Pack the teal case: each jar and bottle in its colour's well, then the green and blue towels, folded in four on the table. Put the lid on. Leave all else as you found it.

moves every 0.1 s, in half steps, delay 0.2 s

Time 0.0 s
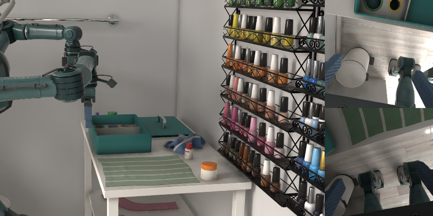C512 R438607683500600500516500401110e435562608 L411592776500600500517500401110e338539794

hold
B501498500
B505494501
B511488502
B516482504
B521477505
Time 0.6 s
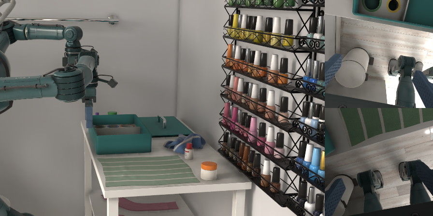C512 R440607682500600500516500401110e436562608 L412592775500600500517500401110e339539793

B524473505
B527469505
B529467506
B530466507
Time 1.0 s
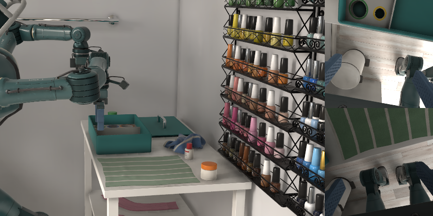C512 R451607675500600500518500402110e447562601 L422592767500600500519500402110e347539785

B531465507
B530466506
B529468506
B525472505
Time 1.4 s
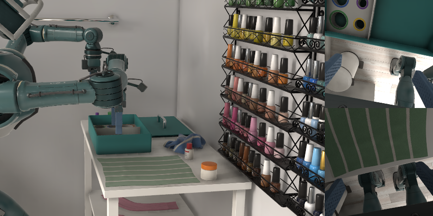C512 R464607665500600500520500402110e464562591 L434592757500600500520500402110e360539773

B522476504
B518480504
B513485503
B507491502
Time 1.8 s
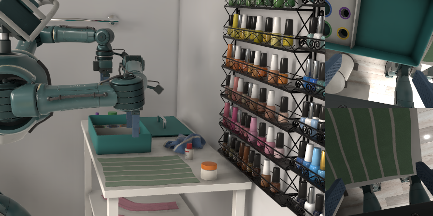C512 R479607656500600500521500402110e478562582 L447592747500600500522500402110e372539762

hold
hold
hold
hold
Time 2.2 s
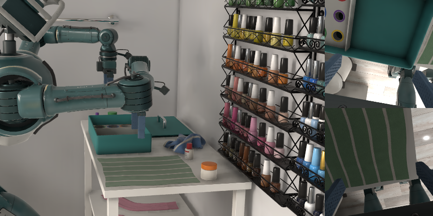C512 R482607654500600500522500402110e483562579 L450592745500600500522500403110e376539759

hold
L499500502
L498498509501498498500
L498496522501492498500
L497494536502488497500e486506502
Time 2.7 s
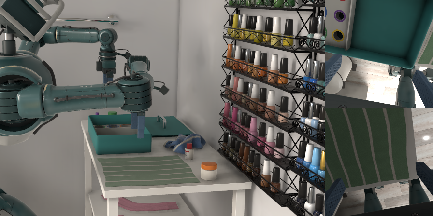C512 R482607654500600500522500402110e483562579 L449592745500600500523500403110e375539759

L494492546502486494500e479510501
L489490557502482494500e476514502
L486492567502478494500e476522504
L482494572502474494500e475528506
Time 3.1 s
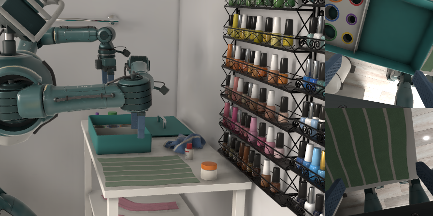C512 R482607654500600500522500402110e483562579 L448591754504600502532500405110e372541759

L477498578502472494500e475534506
L474504579501472496500e481534505
L472510579500472497500
L471514576498472499500e488540506
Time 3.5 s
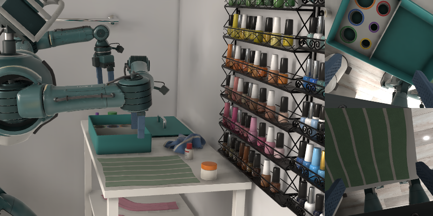C512 R482607654500600500522500402110e483562579 L444590770508600504550499413110e367547761

L472520569498472499500e492542507
L475526562497474500500e498540506
L478528554498478503500e505538506
L483528548496480505500e512538507
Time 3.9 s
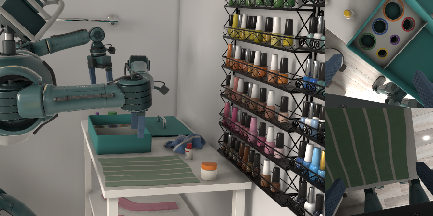C512 R482607654500600500522500402110e483562579 L439593785509600503565497424110e364556762

L488526541496482505500e517532508
L493526532498486506500e519528505
L495522526498488506500
L498518522499490504500
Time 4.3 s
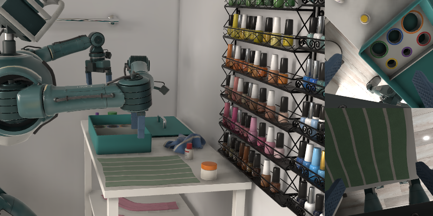C512 R482607654500600500522500402110e483562579 L435599795506600501576496435110e366564763

Re498500499 L502512517499492504500e518512503
Re498500499 L502508514499492504500e516506502
L503506510
L501506506500498503500
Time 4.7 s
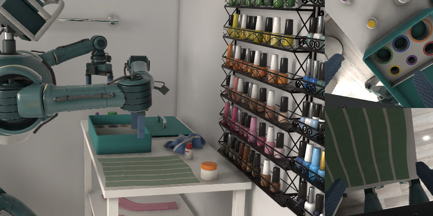C512 R482607654500600500522500402110e483562579 L435603800501600500582499442110e371569764

hold
hold
hold
hold
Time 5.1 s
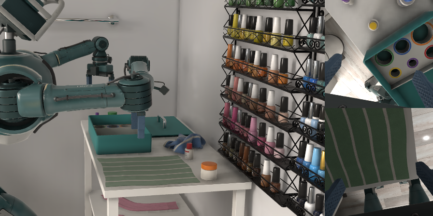C512 R482607654500600500522500402110e483562579 L435604801500600500583500444110e373570764

R498500473500506500500 L502524514500500500460
R498500443500512500500 L504552528500498500460
R497498419500516500500 L507574541500498500460
R495498405500522500500 L508580549501500498460
R495498402499526502500 L506566548503500500460
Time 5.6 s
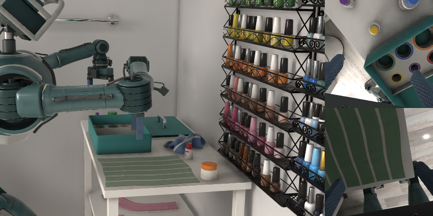C512 R482607648500600500517500402110e483562573 L435610804500600500583500444100e374571764

R494498399499530502500 L505546539502500501460
R494498399499530502500 L504522524500500500464
R496498401499530502500 L501506508
R496498401499530502500 L499498502503500500500
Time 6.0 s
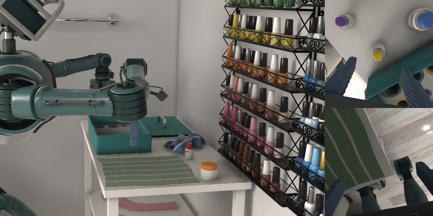C512 R481606627500600500498500400110e480563552 L437624814500600500583500444064e381578764

R494498399500530500500
R496498401500530500500
R497498399497530500500e431500416
R496500401497528500500e425496424
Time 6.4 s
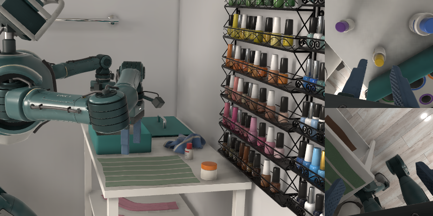C512 R480606605500600501475501403110e469564531 L437625815500600500583500444037e382578764

R496498401499528502500
R496498401499524502500
R496498404499518502500
R495498418500510500500
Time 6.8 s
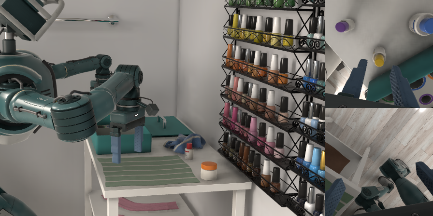C512 R479606583500600500454500411110e452564513 L437625815500600500583500444037e382578764

R497500439
R499500469
hold
hold
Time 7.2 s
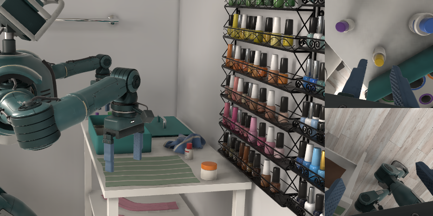C512 R478605565500600501447501415110e436566504 L437625815500600500583500444037e382578764

hold
hold
L501522498
L502542497
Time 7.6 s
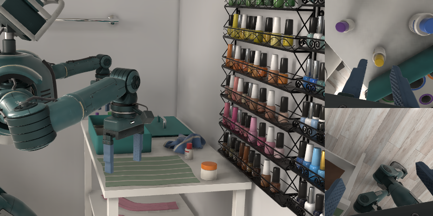C512 R478605564500600501447500415110e435566503 L437625815500600500583500444037e382578764

L500548497
L498540499
L500524500
hold
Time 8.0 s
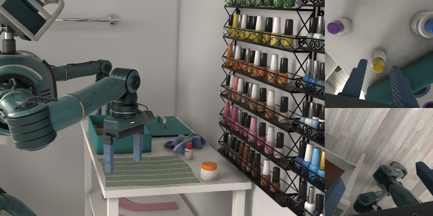C512 R478605564500600500447500415110e435566503 L437631815500600500583500444037e381580764

hold
L500500500500500500463
hold
hold
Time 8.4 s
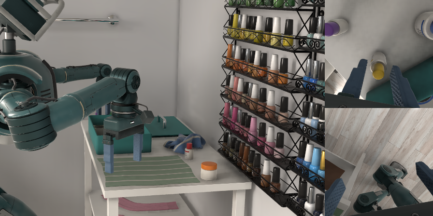C512 R478605564500600500447500415110e435566503 L437635815500600500583500444037e381580764

hold
hold
hold
hold
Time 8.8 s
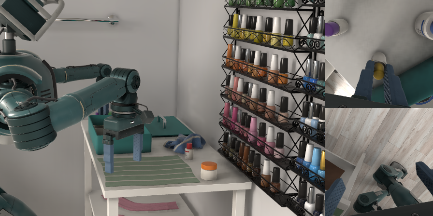C512 R478605564500600500447500415110e435566503 L437635815500600500583500444016e381581764

hold
L500470500
L500438497
L499414484
L500410467
